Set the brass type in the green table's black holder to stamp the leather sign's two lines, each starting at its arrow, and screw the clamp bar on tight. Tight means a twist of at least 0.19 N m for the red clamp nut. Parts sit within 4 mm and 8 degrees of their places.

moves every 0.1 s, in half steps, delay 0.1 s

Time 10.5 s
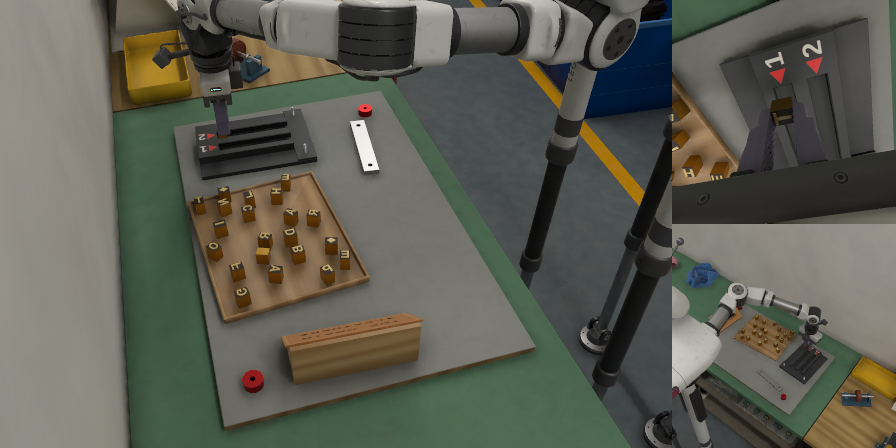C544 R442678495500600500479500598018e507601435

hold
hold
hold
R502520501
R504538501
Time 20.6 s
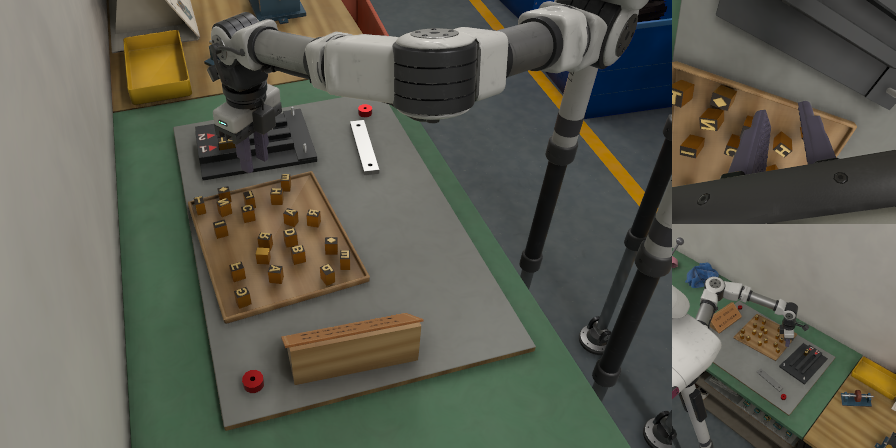C544 R462681466499600501575500566028e527602406

R564500383498610499500
R562500383498610499500
R562502383498610499500
R562502383498610499500
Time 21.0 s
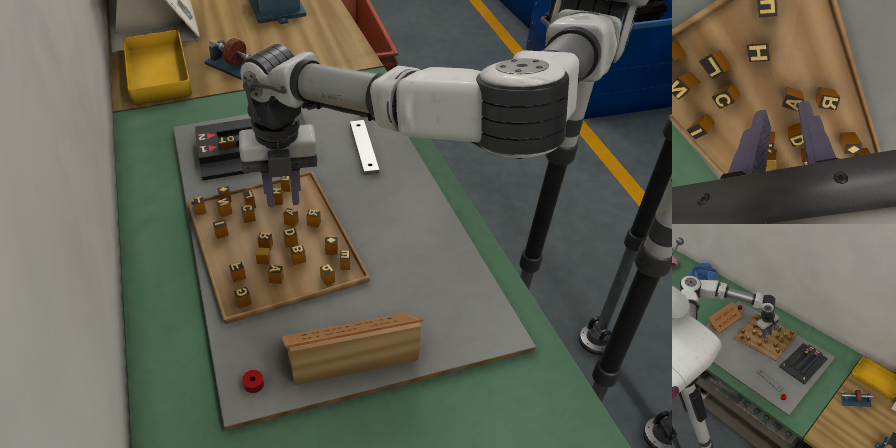C544 R476681441500600500600500491028e549603391

R561502386498608499500
R557506396500606500500
R544510417500592500500
R529510442498570499500
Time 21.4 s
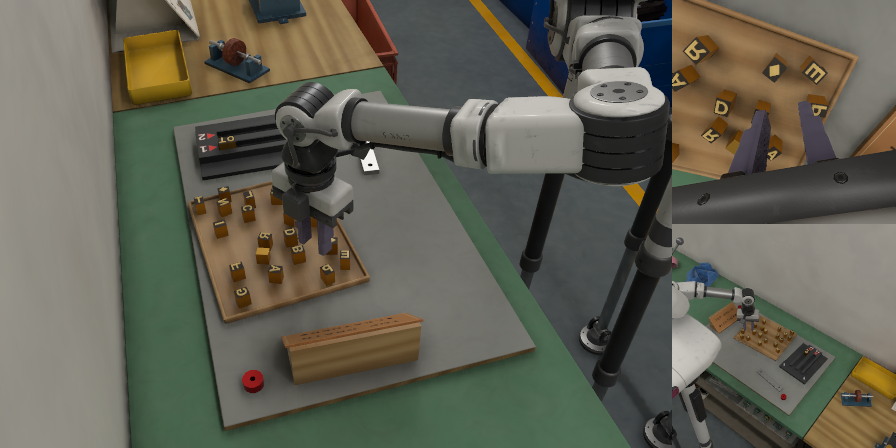C544 R488682419500600501567501426028e569606384

R516508467498544499500
R508506486498520499500
R503502497500506500500
R500500500500502500500
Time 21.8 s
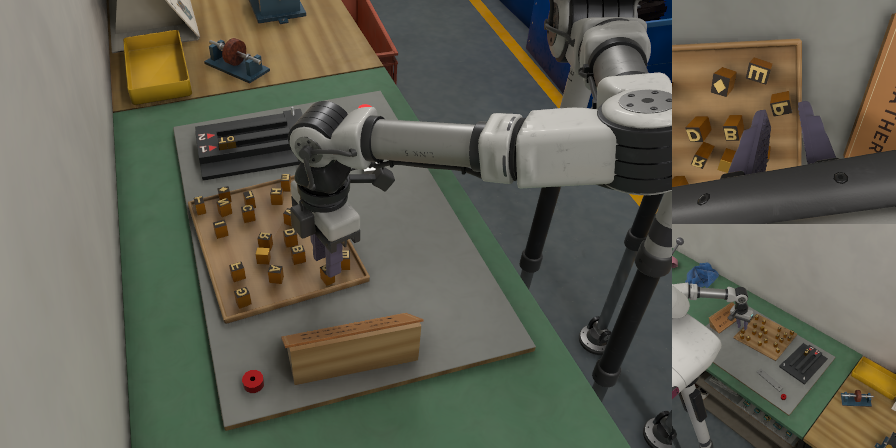C544 R490683414500600500550500413028e573606383

hold
hold
R498506501
R495512503500502500500
R495518503
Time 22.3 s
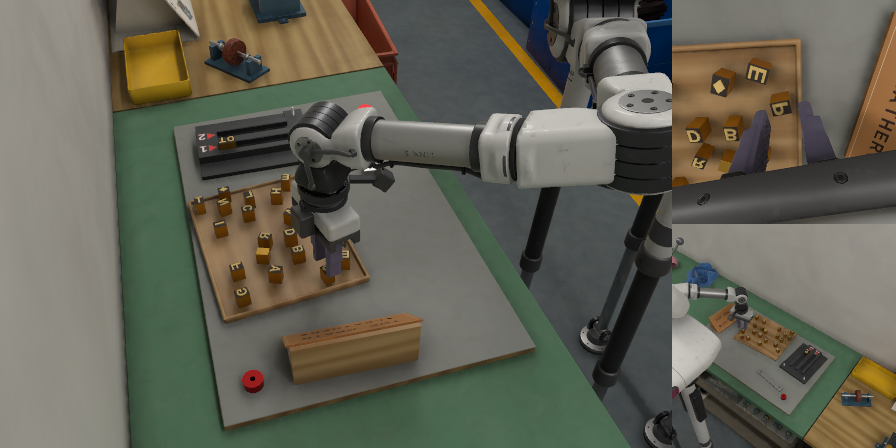C544 R490684415500600500550500413028e572607383

R498522501500500500496
R500520500
R500516500
hold
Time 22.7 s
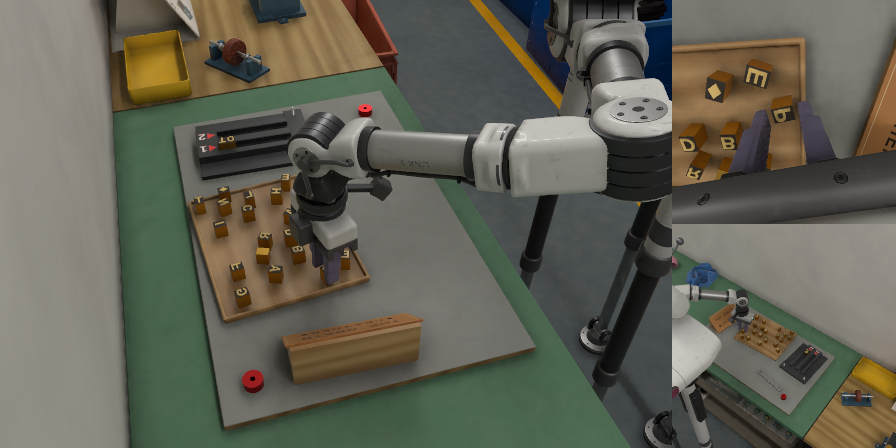C544 R489688415500600500549500413028e571609383

hold
R500500500500500500476
hold
hold
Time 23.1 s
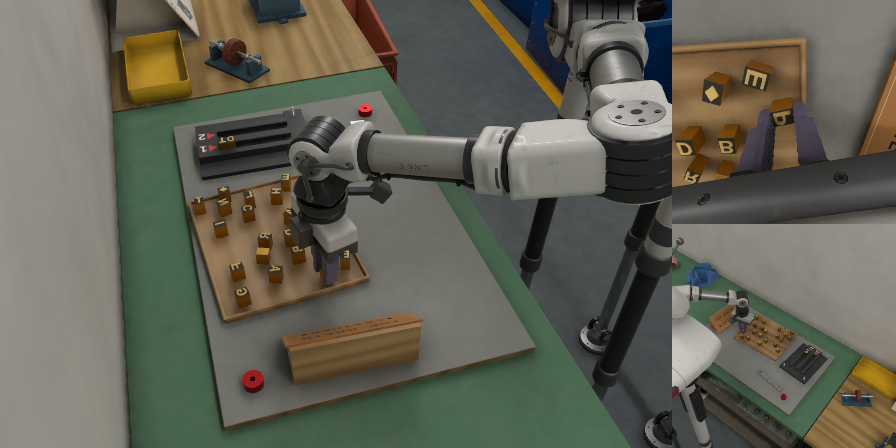C544 R489689415500600500549500413019e571609383

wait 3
R500494500
R500484500
R500466500
R499452502500498500500
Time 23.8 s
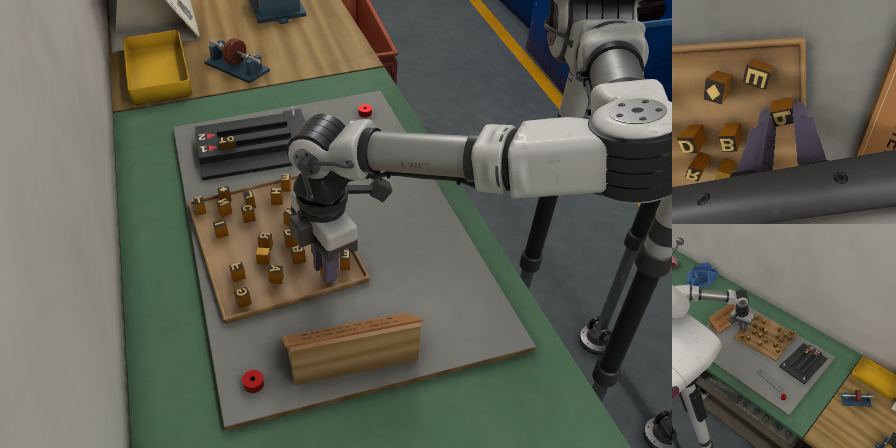C544 R489687415500600500549500413018e572607384

R495454511500486500500
R488464526500468500500
R476480549501442498500
R465494571501420498500
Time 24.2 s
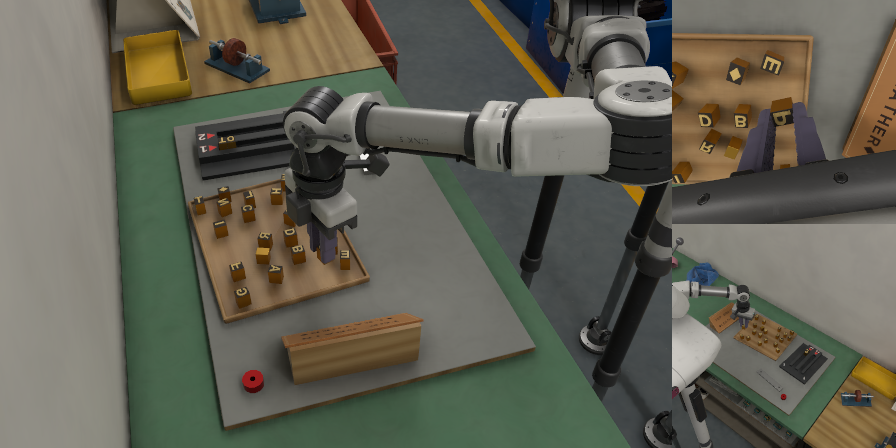C544 R487678419500600500563500423018e568603385

R457500592500408500500
R452500603502402501500
R451500607502400501500
R449500606502400501500
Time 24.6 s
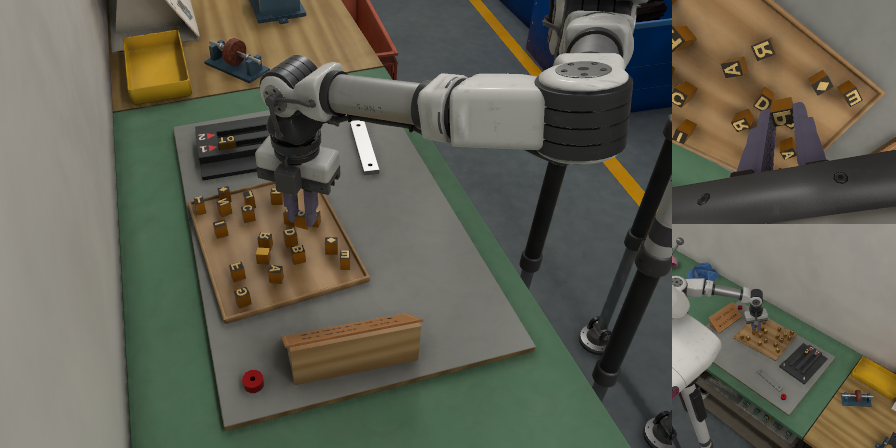C544 R478678439500600500598500480018e549600392

R448498608500400500500
R450498609502400501500
R450500609502400501500
R449500606502400501500
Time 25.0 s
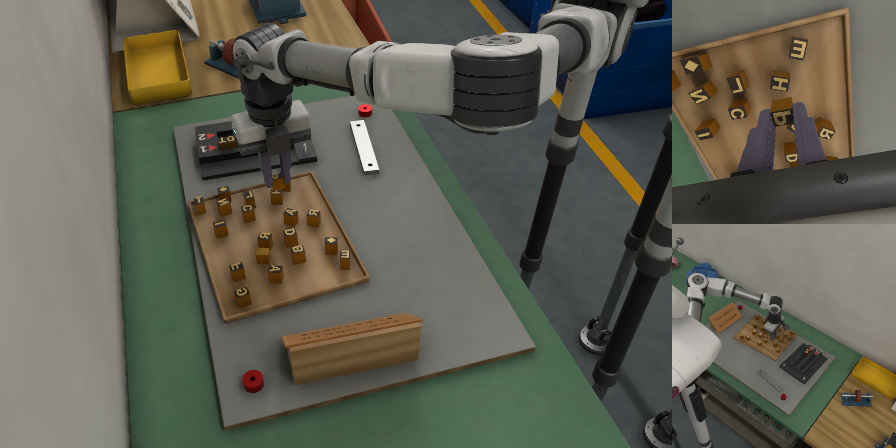C544 R467678462500600500586500552018e530598405

R449498606500398500500
R452498605500400500500
R455502600502402501500
R458506588502408501500
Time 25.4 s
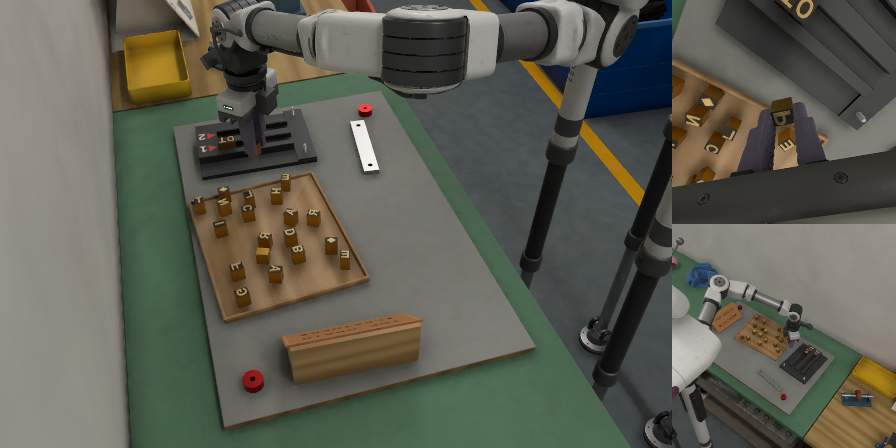C544 R456678484500600500529500596018e514597423

R469508564502426501500
R482510541500448500500
R491506518500472500500
R496502507500488500500
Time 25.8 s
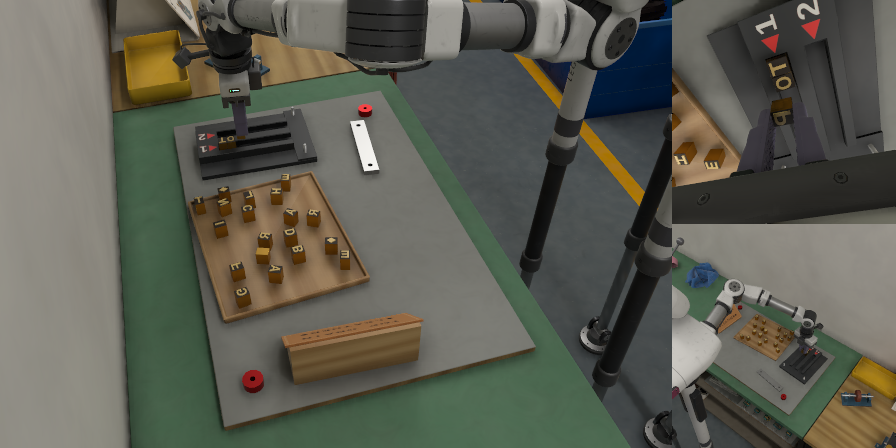C544 R450680497500600500480500598018e509598432

hold
hold
hold
R500512500
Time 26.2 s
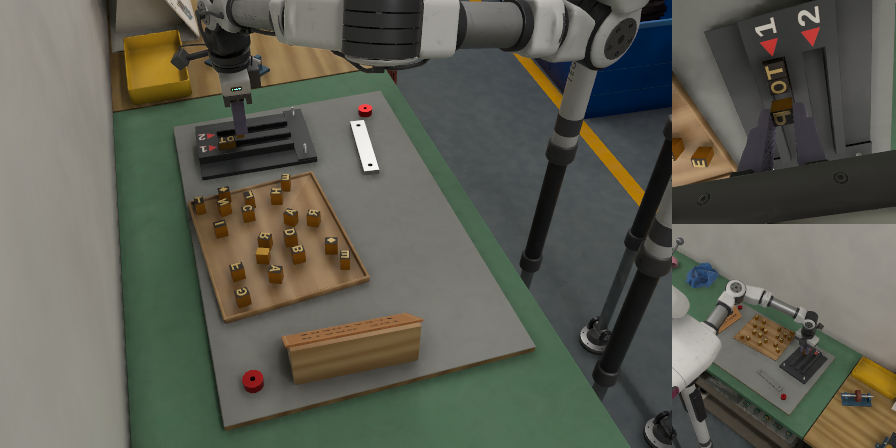C544 R450680497500600500478500597018e508598433

R500526500
R500530500
R498526499
R496520499
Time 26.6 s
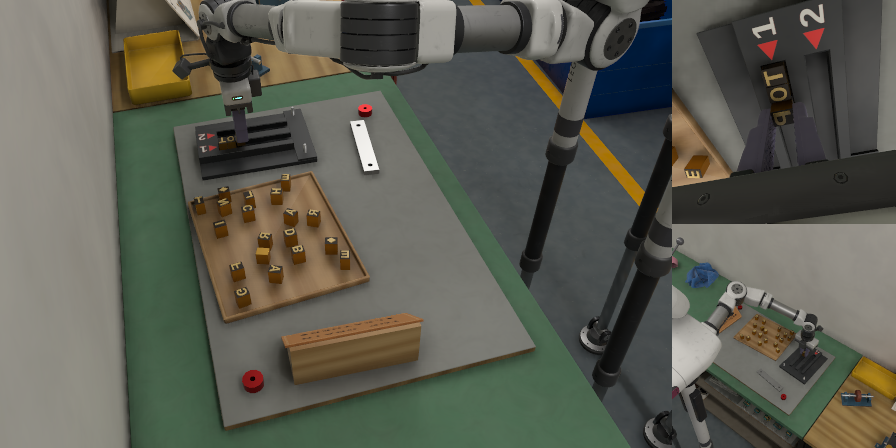C544 R450686497500600500478500597018e508600433

R496514499
R496506499
R498502499
hold
hold
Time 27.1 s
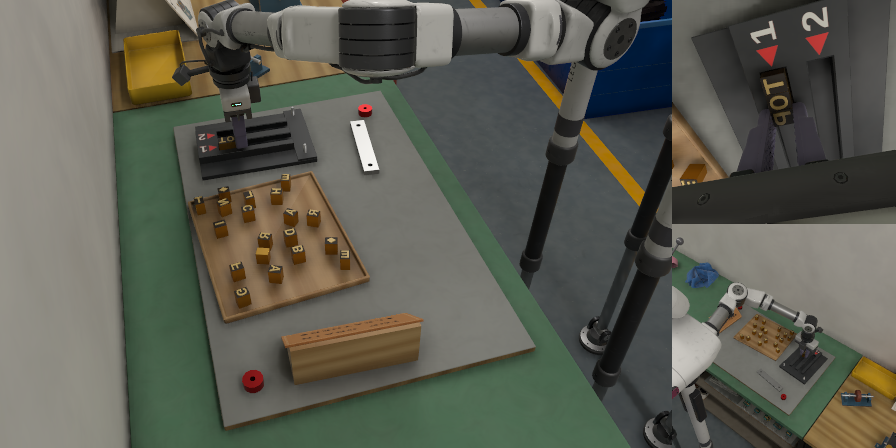C544 R449687497500600500478500598018e507602433

R500502500500500500510
hold
hold
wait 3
R500496500
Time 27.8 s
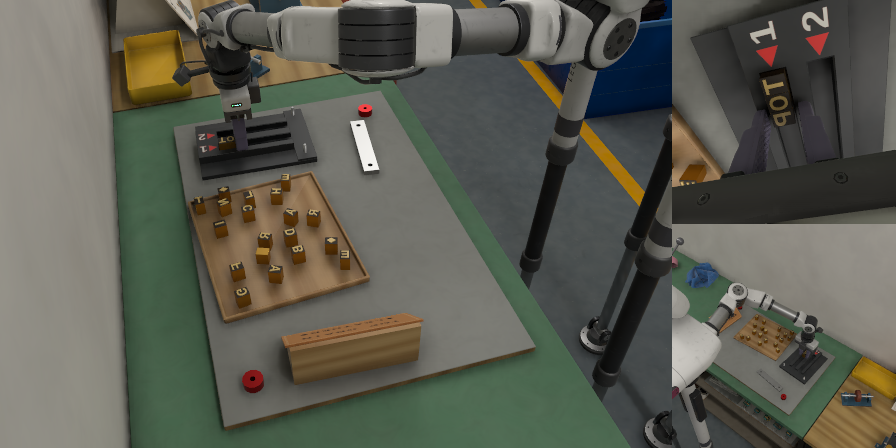C544 R449688497500600500478500598028e507602433

R500490500
R501482498
R501472496500498500500
R504470487500492500500
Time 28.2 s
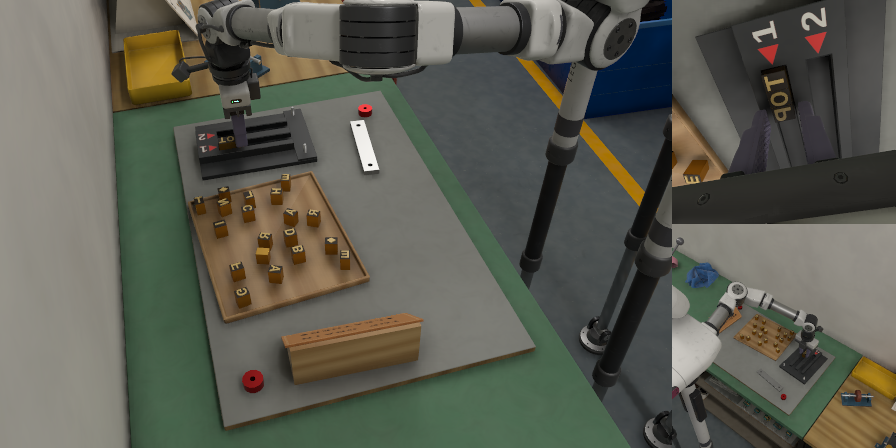C544 R449684496500600500477500597028e508600433

R507480469500480500500
R512490443500468500500
R518496416500456500500
R524500394501448498500
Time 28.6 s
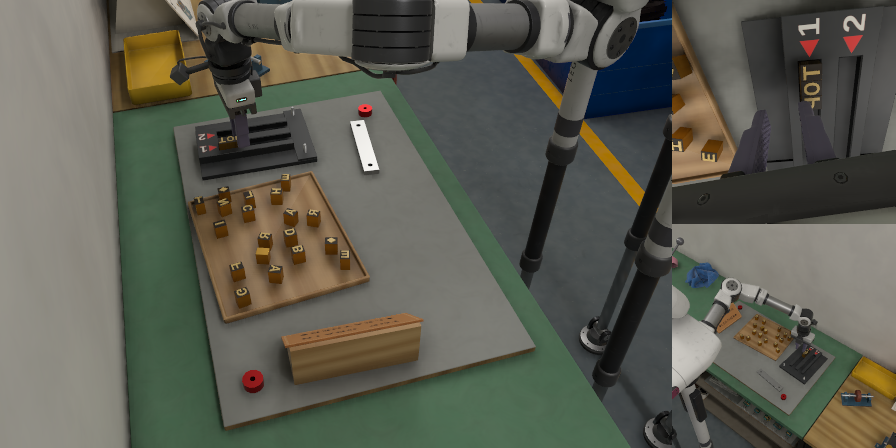C544 R452681485500600500456500590028e514595425

R525500384501446498500
R526502380500446500500
R526502379500446500500
R526500379500446500500e564490441
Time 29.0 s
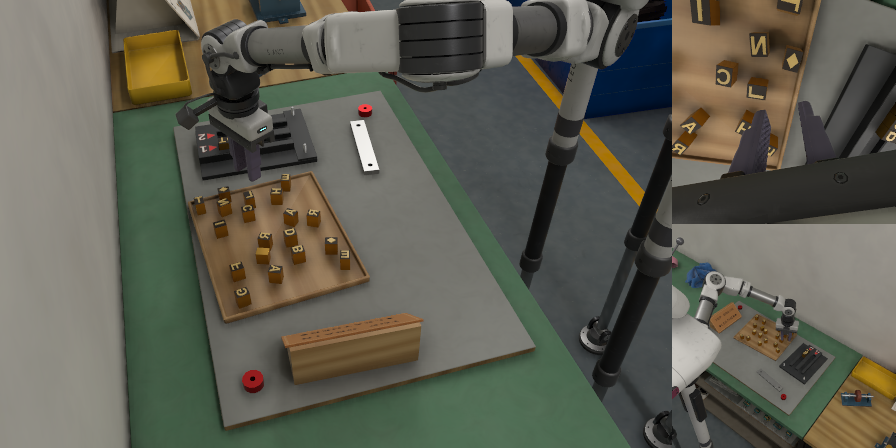C544 R457681459500600500424500565028e527591410

R526500380501446498500e564506441
R524502386501446498500e561520445
R522506394500448500500e556514456
R518510414500454500500e544504471
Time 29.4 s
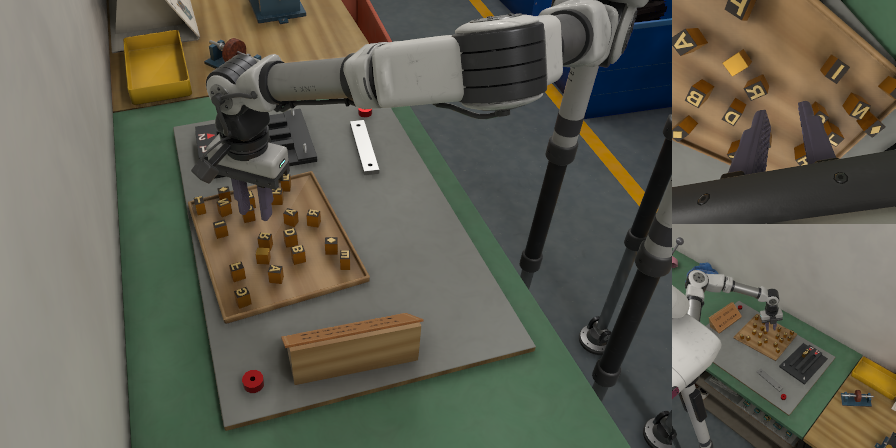C544 R463682435500600501405500530028e540593399

R513510439498466499500
R507508467498480499500
R502504486500490500500
R501502496
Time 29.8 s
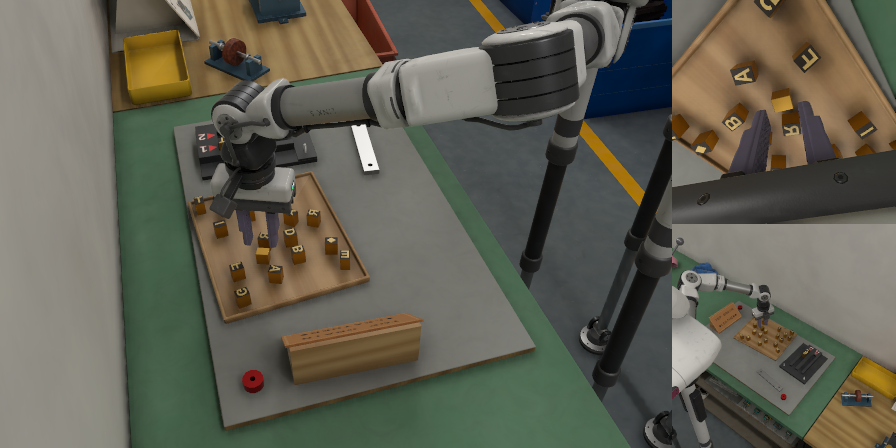C544 R465683426500600500401500512028e544593396

hold
hold
hold
R499512502
R501524502500498500496
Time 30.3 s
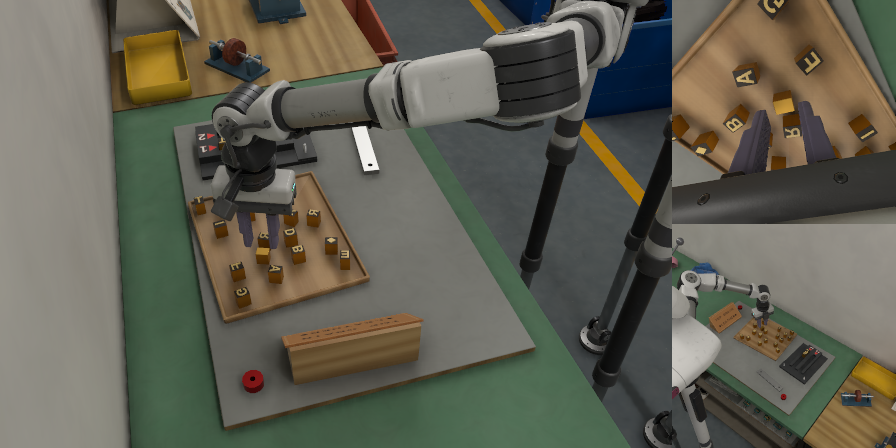C544 R465684426500600500401500512028e544594396

R499528502
R499524502
R500514500
hold
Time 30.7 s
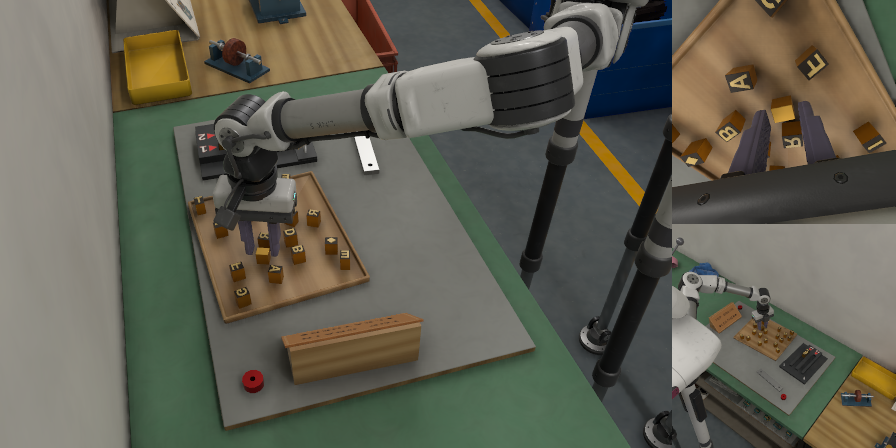C544 R465689427500600500401500511024e543596396

hold
R500498500500500500476
hold
hold
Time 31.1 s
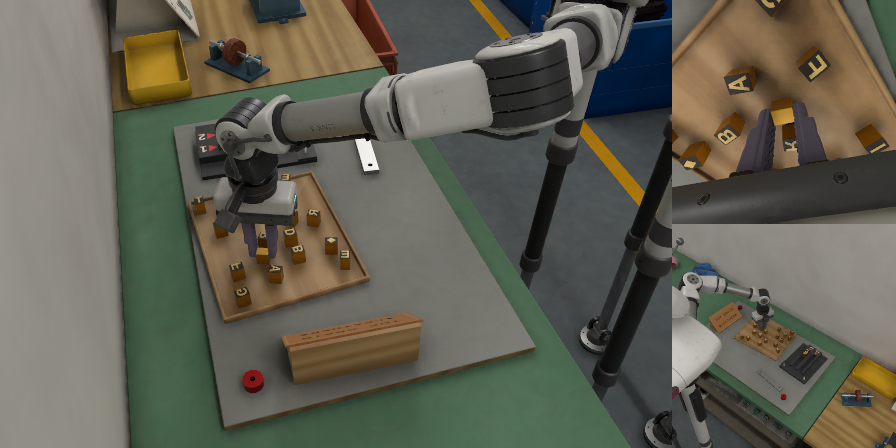C544 R465689427500600500401500511018e543596396

R500500500
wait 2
R500492500
R500482500
R500466500
R501452502
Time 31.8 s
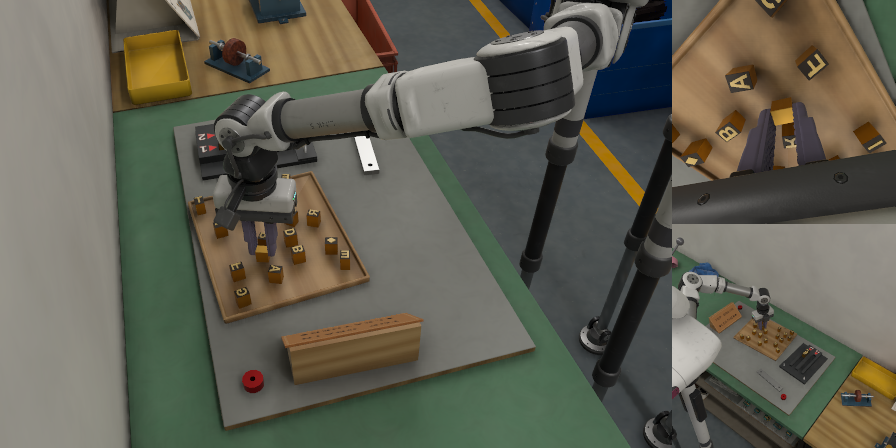C544 R465687427500600500401500511018e544594396

R498454514500508500500
R495466532500520500500
R491482560498534499500
R486494587498546499500
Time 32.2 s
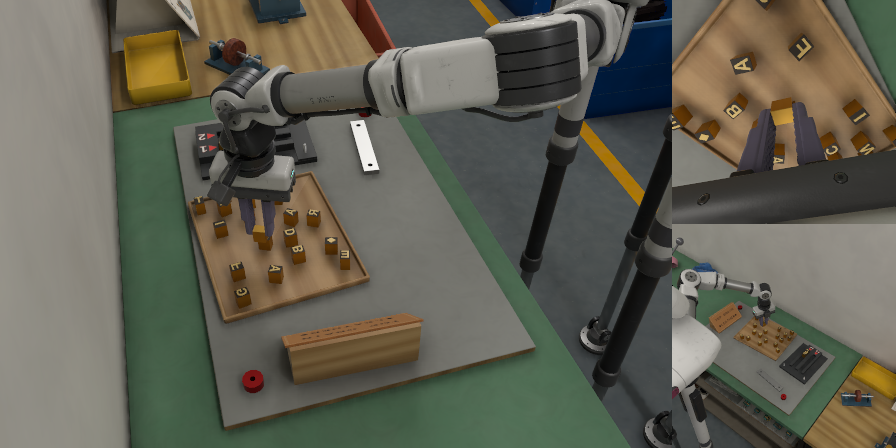C544 R464678431500600500402500521018e542591399

R481500609500554500500
R482500622500558500500
R482500630500558500500
R481500632502558501500
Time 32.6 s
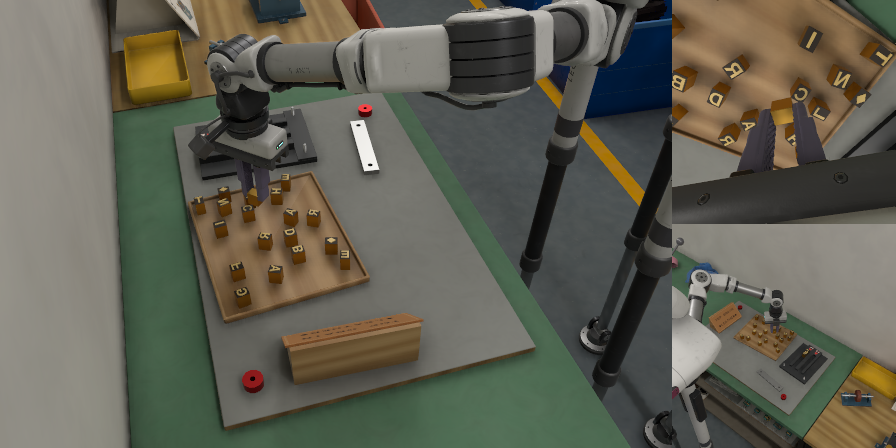C544 R460678455500600500419500558018e529593408

R480500629502558501500
R481500626500558500500
R481502617499556502500
R484504606499552502500
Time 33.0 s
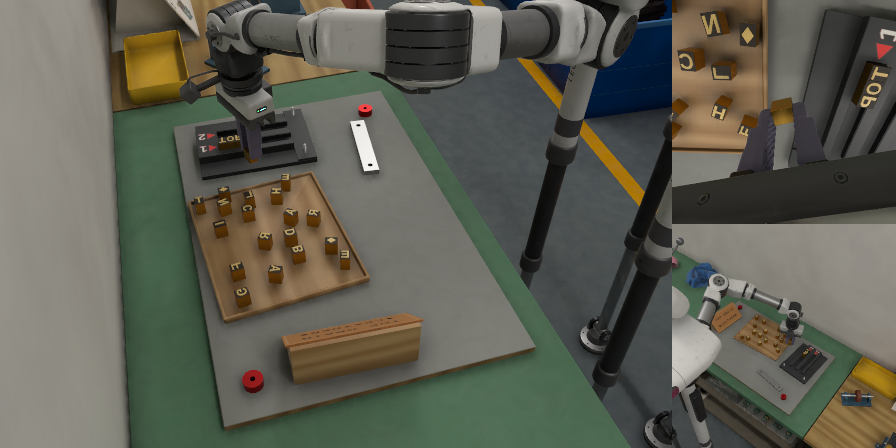C544 R456678483501600500451500587018e515596422

R488508578502542501500
R492510550502530501500
R495506524502516501500
hold
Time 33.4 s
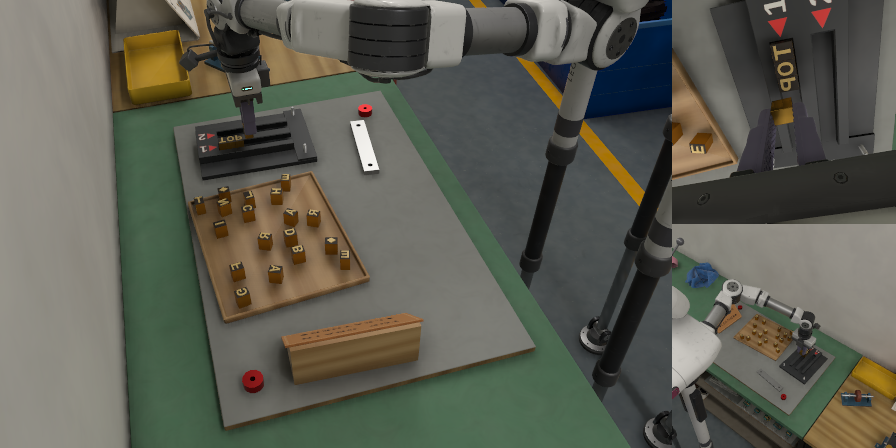C544 R454680497500600500477500597018e509600430

hold
R500500500
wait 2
R500514500
R500528500
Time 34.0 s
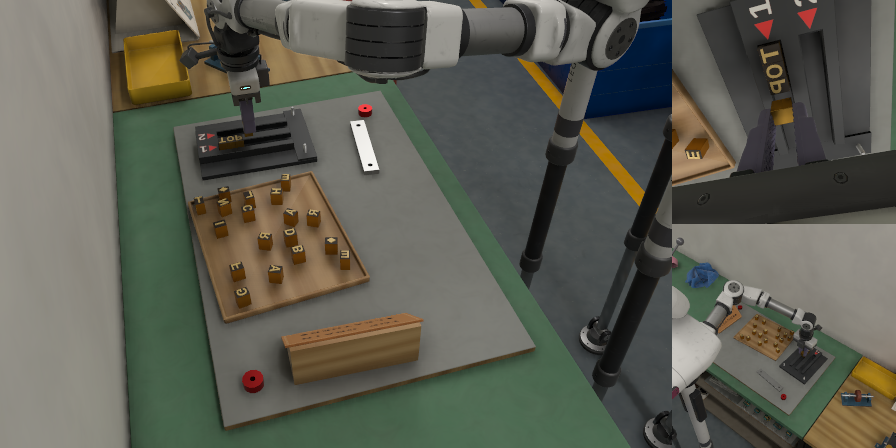C544 R454680498500600501478499597018e509600430

R498532499
R496526499
R496520499
R496514499
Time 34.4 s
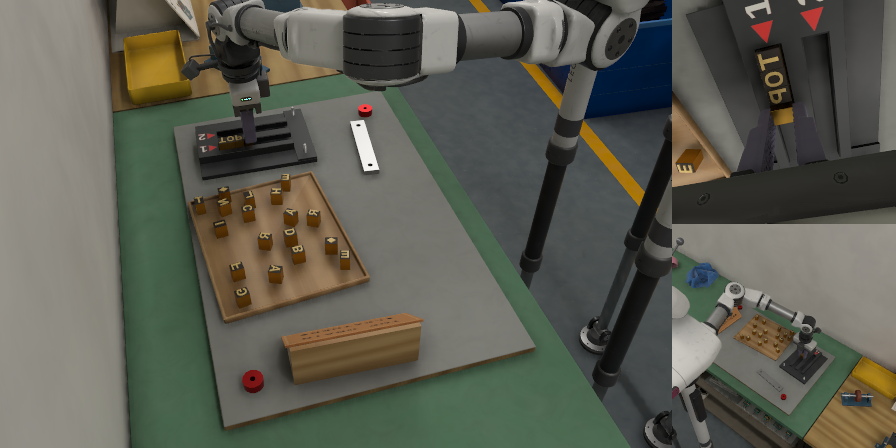C544 R453686498500600501478499597018e508603430

hold
hold
hold
R500502500498500499510
hold
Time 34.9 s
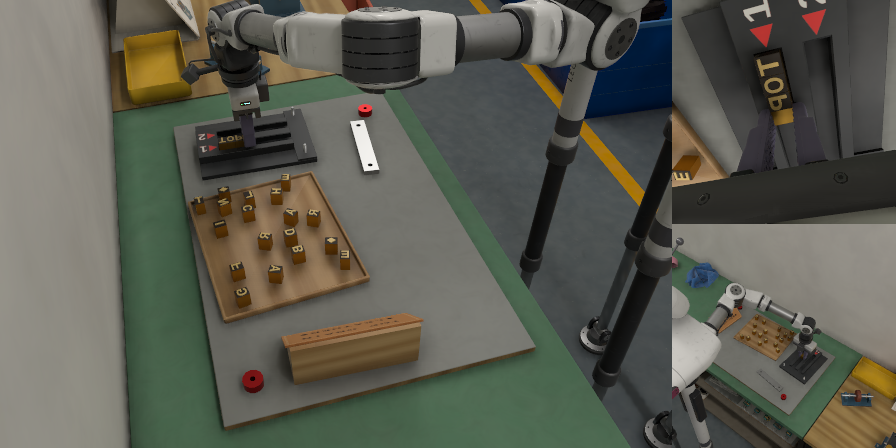C544 R453687498500600501478500597018e508604431

hold
hold
hold
hold
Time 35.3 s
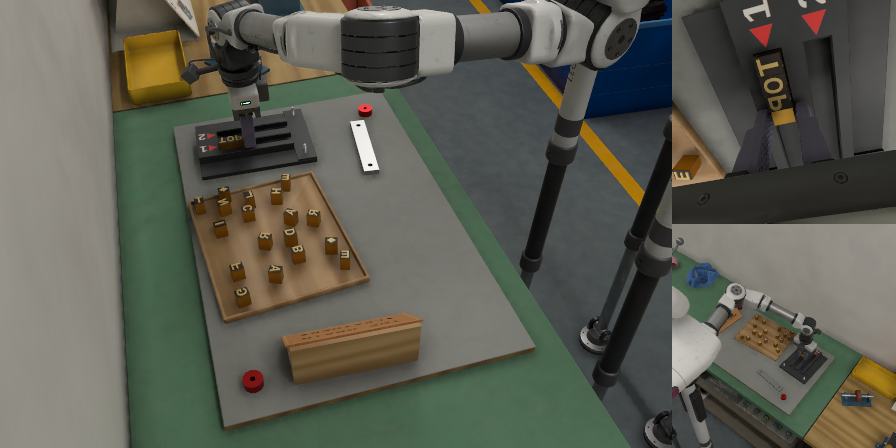C544 R453688498500600500478500597028e508604431

R500498500
R500492500
R501480498
R501470496500502500500
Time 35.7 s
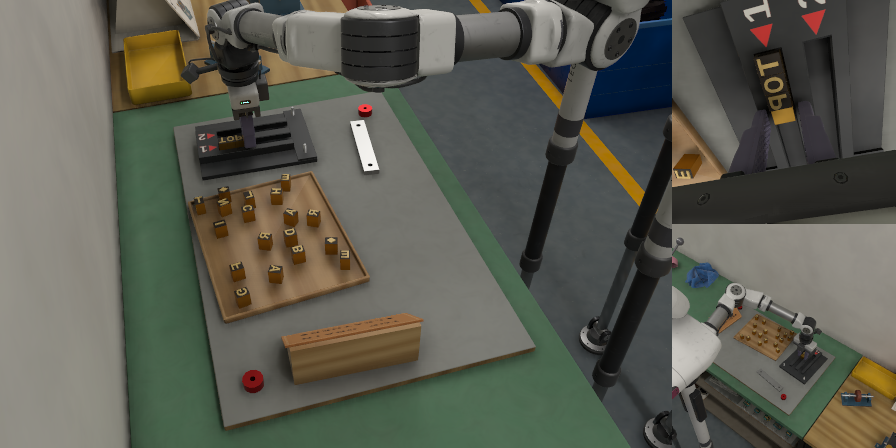C544 R453686498500600500478500597028e508603431

R502470486500508500500
R502480465500520500500
R503490437500532500500
R504496405500542500500
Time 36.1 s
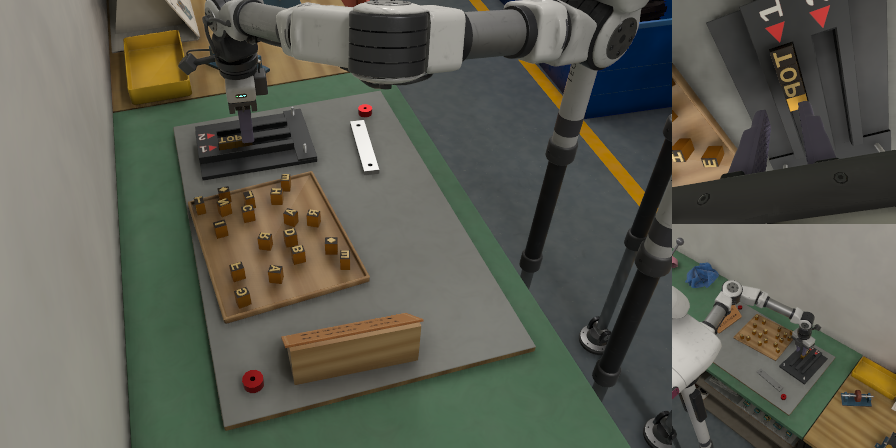C544 R453681490500600500491500600028e512600425

R506498383499548502500
R508500371500550500500
R509502367500552500500
R509502367500552500500
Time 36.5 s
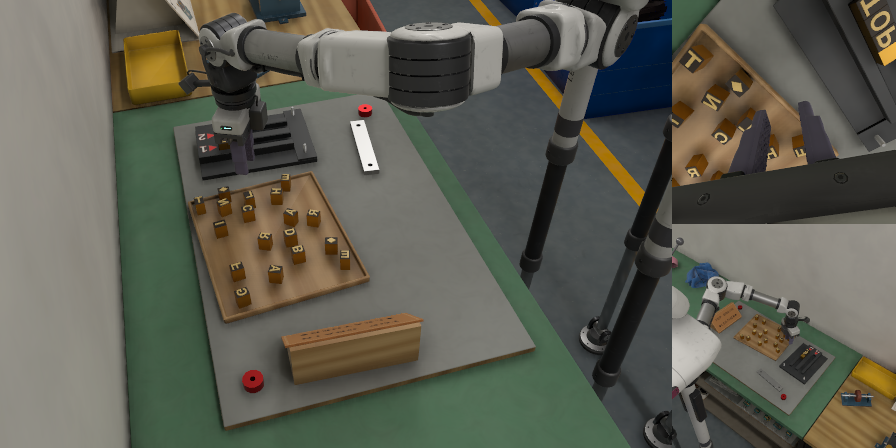C544 R455681463500600500528500596028e524601409

R509500367500552500500
R507500367498552499500
R507500367498552501500
R507500367499552502500
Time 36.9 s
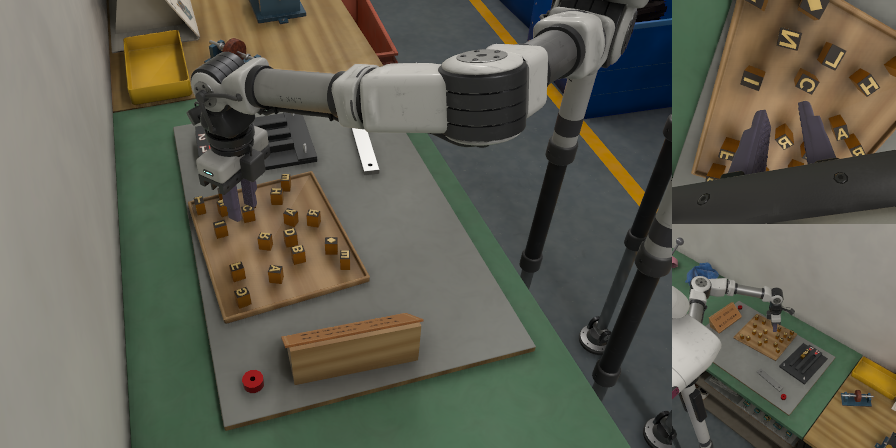C544 R457681435500600500562500579028e537603398

R508502371500552500500
R507506381498550499500
R504510405498544499500
R504510435498532499500
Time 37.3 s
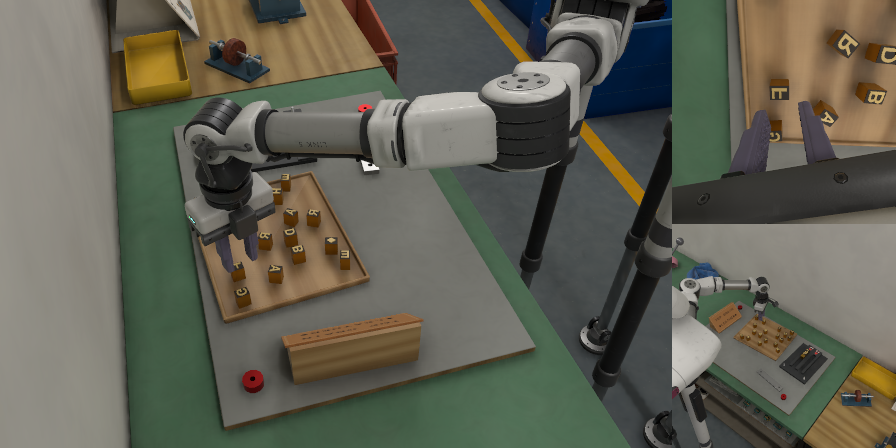C544 R458682410500600500586500552028e545607393

R502510463498520499500
R501506484499510502500
hold
R500498500500500500500
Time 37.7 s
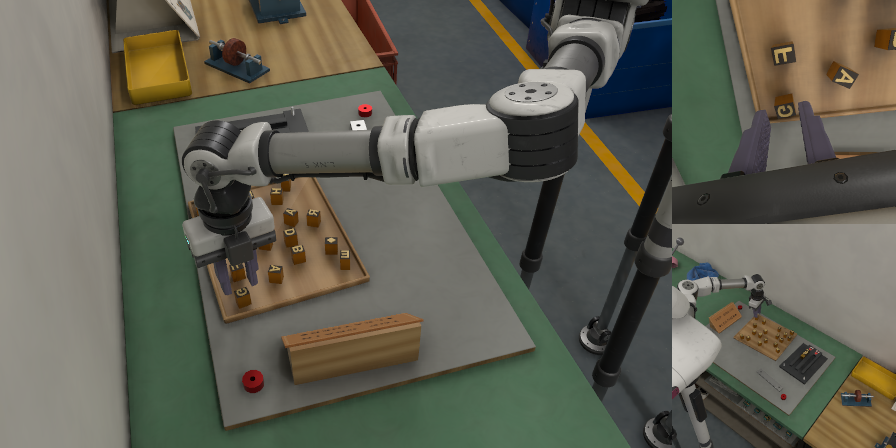C544 R459684405500600500590500543028e547608392

hold
R499500502
hold
hold
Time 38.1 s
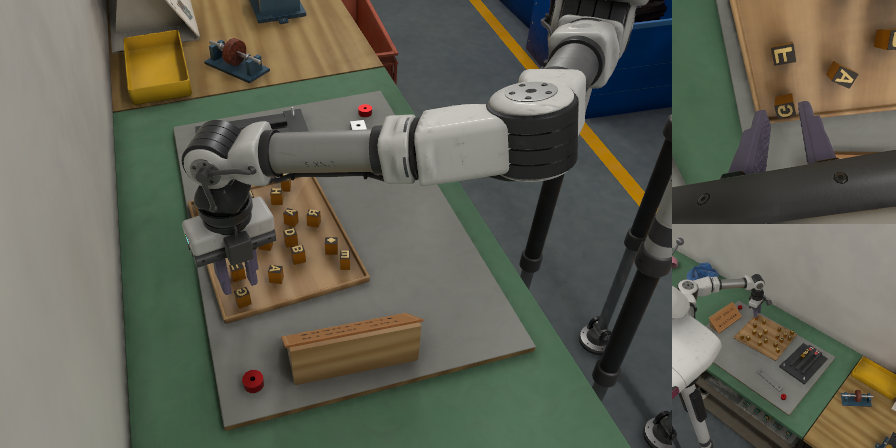C544 R459683405500600500590500544028e546608392

R500512500
R501524502500498500496
R501528502
R500524500
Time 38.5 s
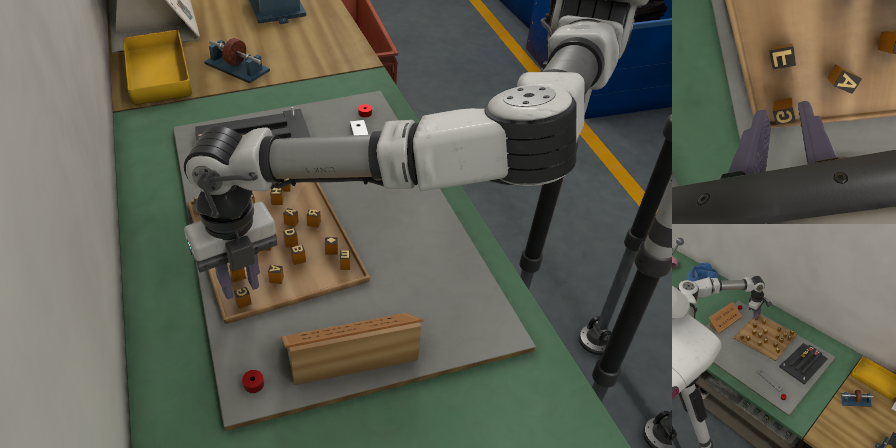C544 R459687406500600500590500544024e546610392

R500516500
R500506500
hold
R500498500500500500476
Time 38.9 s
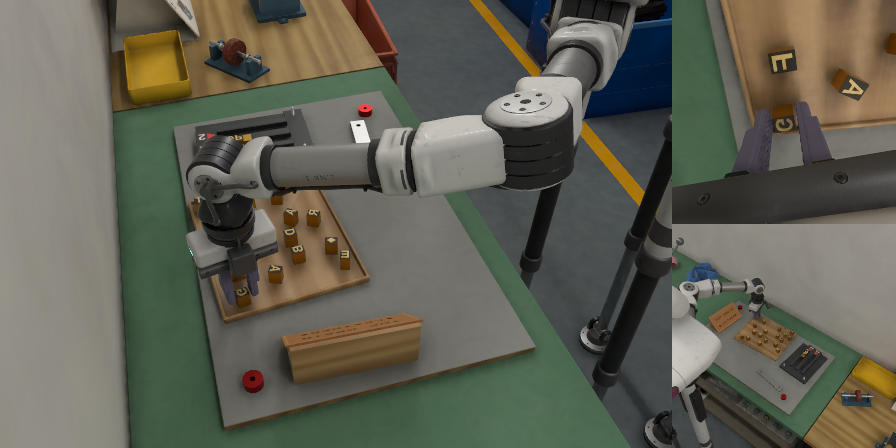C544 R459689406500600500590500544024e546611392

hold
R500500500
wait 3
R500492500
R500482500
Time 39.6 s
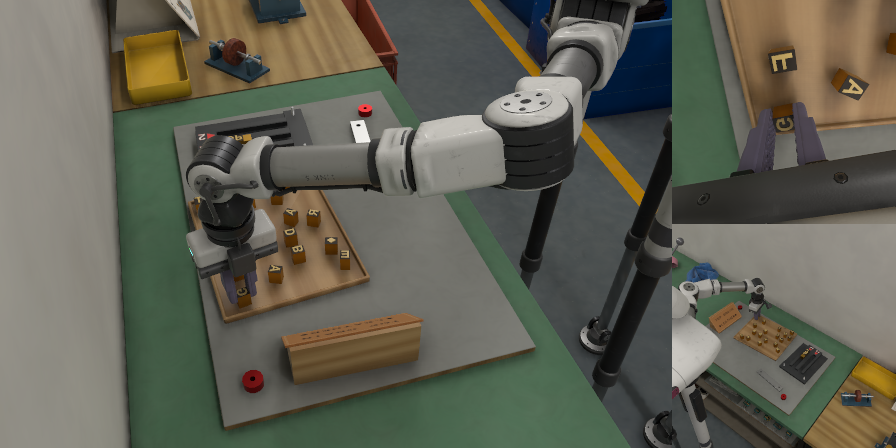C544 R459689406500600500590500544018e546611392

R500466500
R501454502500502500500
R501454513500510500500
R500464529500520500500
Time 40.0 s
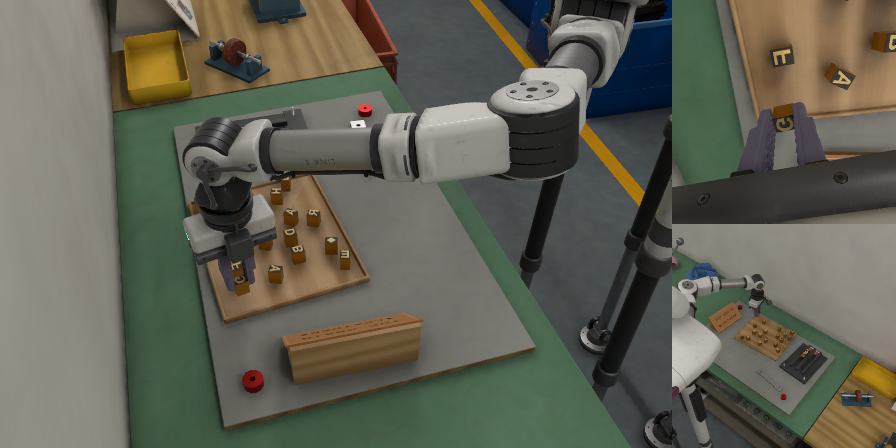C544 R459680407500600500591500542018e547607392

R499480556500536500500
R498492580500552500500
R498500603500560500500
R498502616500562500500
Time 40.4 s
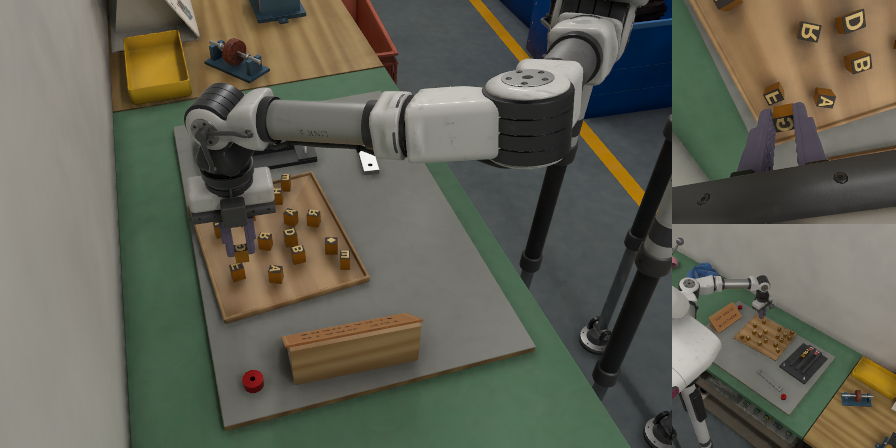C544 R459678423500600500600500508018e543605394

R499500620500562500500
R499498622500562500500
R499500622500562500500
R499500620500562500500
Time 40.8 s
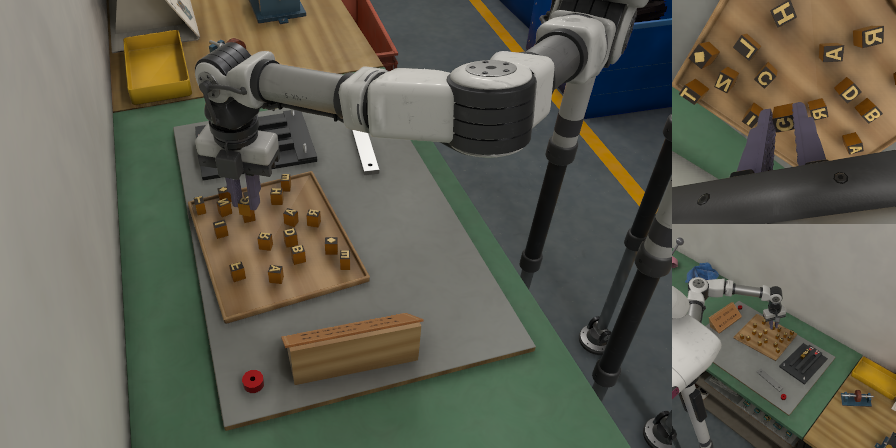C544 R458678449500600500593500462018e533605401

R499500620500562500500
R500500623500562500500
R500500623500562500500
R499500620502562501500
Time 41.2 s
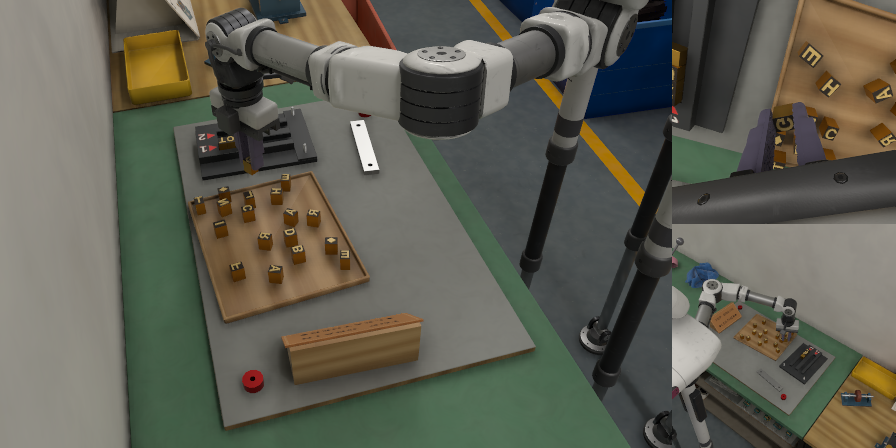C544 R458678475500600500566499424018e520607412

R497502612502560501500
R499506598500556500500
R500508573499546502500
R500508546501532502500
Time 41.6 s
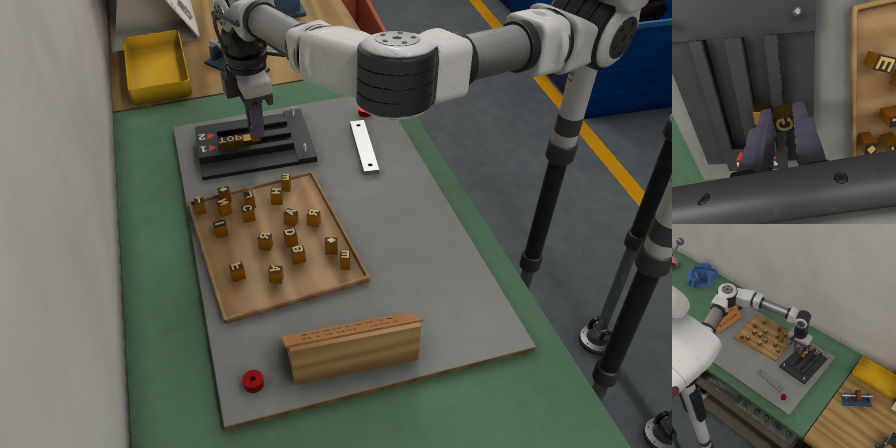C544 R457679496500600500530500405018e511609424

R500506521502516501500
R500502508500506500500
hold
hold
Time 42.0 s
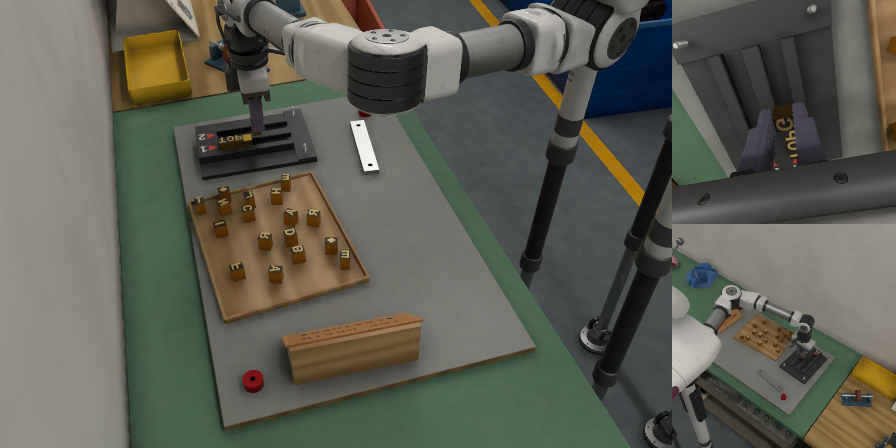C544 R457680499500600500522500402018e510609426

hold
R500514500
R502528501
R500532500
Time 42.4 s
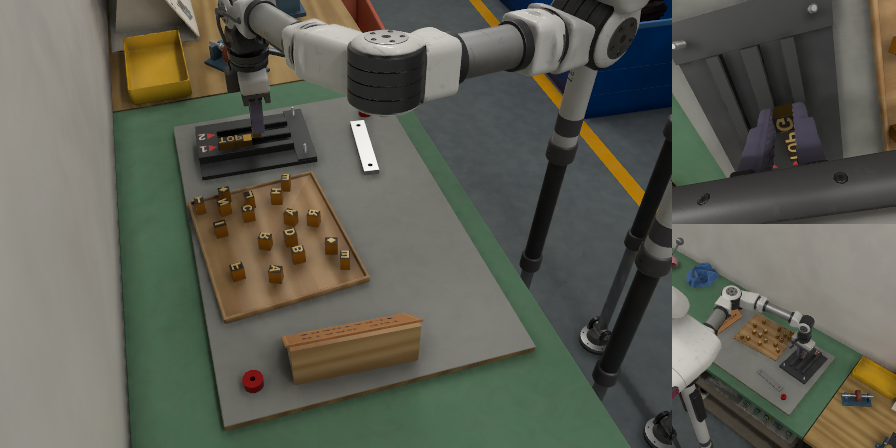C544 R458683499500600500522500403018e509611426

R498528499
R498520499
R496514499
hold
